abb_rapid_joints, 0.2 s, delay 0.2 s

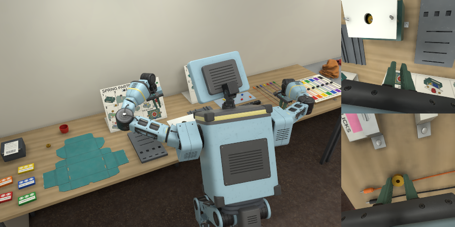R joints 116 68 -88 59 -90 86 -111, 527 -626 816, 0 0 -100, 98 20 0, 25. L joints 144 65 -90 103 115 -98 42, 473 323 1018, -1 -25 -97, 0 97 -25, 12. Torso joints 329. Base. Camera -971 548 2002, 80 -17 -58, -22 -98 -1
T_ROB_R: MoveAbsJ [116.3,67.8,-87.7,58.8,-90.2,86.2,-110.7], vmax, fine, tool0;
T_ROB_R: g_MoveTo 25.4;
T_ROB_L: MoveAbsJ [143.7,65.1,-89.6,103.1,115.2,-97.7,42.3], vmax, fine, tool0;
T_ROB_L: g_MoveTo 11.7;
Set_torso [328.5];
Set_base [0.0,0.0,0.0];

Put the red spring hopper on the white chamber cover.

T_ROB_R: MoveAbsJ [118.3,68.2,-87.0,59.5,-90.9,88.8,-110.4], vmax, fine, tool0;
T_ROB_R: g_MoveTo 13.7;
T_ROB_L: MoveAbsJ [144.1,66.3,-89.4,102.0,114.2,-99.8,40.8], vmax, fine, tool0;
Set_base [-0.1,0.0,0.0];
